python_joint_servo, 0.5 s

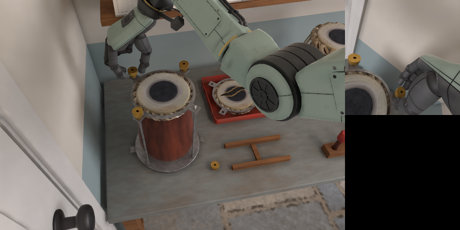R joints -33 43 60 34 -89 -67, 575 467 291, 0 0 -100, -23 97 0, 30, tips 19 32 148, 31 80 149, 8 81 150, -13 48 79. Torso joints 760. Base. Camera 32 329 795, 61 4 -79, 2 -100 -3
arm.servo_j([-0.577, 0.750, 1.043, 0.598, -1.549, -1.168])
arm.gripper.move(0.030)
arm.move_thumb(0.019, 0.032, 0.148)
arm.move_index(0.031, 0.080, 0.149)
arm.move_middle(0.008, 0.081, 0.150)
arm.move_ring(-0.013, 0.048, 0.079)
torso.move(0.760)
base.move(0.000, 0.000, 0.000)

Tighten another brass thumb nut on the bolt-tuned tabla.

arm.servo_j([-0.573, 0.794, 0.960, 0.622, -1.575, -1.271])
arm.move_thumb(0.019, 0.031, 0.148)
arm.move_middle(0.008, 0.080, 0.150)
arm.move_ring(-0.013, 0.048, 0.080)
